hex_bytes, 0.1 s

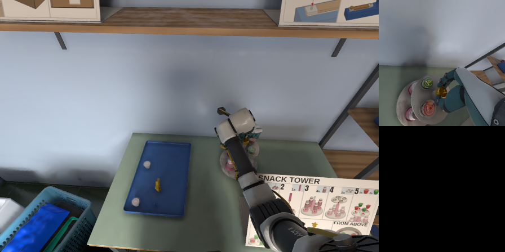R 244 607 547, 1 100 1, 70 -1 72, 23, tips 16 32 123, 24 66 125, 6 72 125, -10 43 56, -22 42 51. Base. Head -20 43. Camera 801, 0 69 72, 100 0 0

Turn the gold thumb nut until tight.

800800800805803A63F18800800800800800800800800800800800800800800800800800800800800
